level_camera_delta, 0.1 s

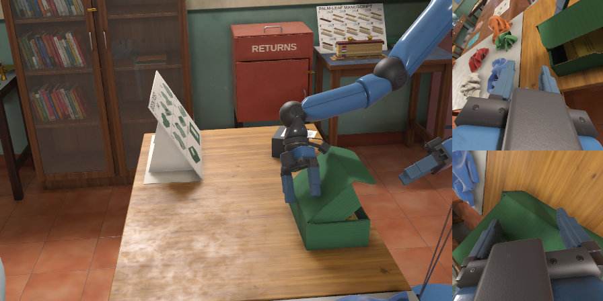R 174 681 1224, 5 79 -61, -55 53 65, 94. L 417 590 1139, -90 34 -28, 3 67 74, 42. Base. Camera 788, -2 41 91, 100 4 0

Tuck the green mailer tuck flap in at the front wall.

R500500500500500500500 L484494527483519481500 B500500500
